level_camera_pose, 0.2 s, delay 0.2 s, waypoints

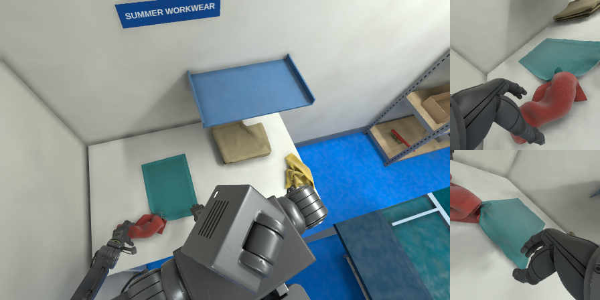R -80 1157 245, -12 99 4, -44 -9 89, 31, tips 13 17 104, 18 61 105, 4 61 105, -11 61 102, -23 63 92. L -356 1122 153, 14 99 3, 21 0 -98, 75, tips 13 4 105, 20 -83 106, 5 -83 106, -8 -34 55, -17 -33 50. Base. Camera 1214, 5 88 47, 100 -6 0
R480789311488599504456491589031t500500500i500500500m500500500r500500500l500500500 L411780288514599503521500402075t500500500i500500500m500500500r500500500l500500500 B500500500

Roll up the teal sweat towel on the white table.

R480788311488599504455491589031m500501500l500500501 L410778288514599503521500402076m500499500r500500499 B500501500
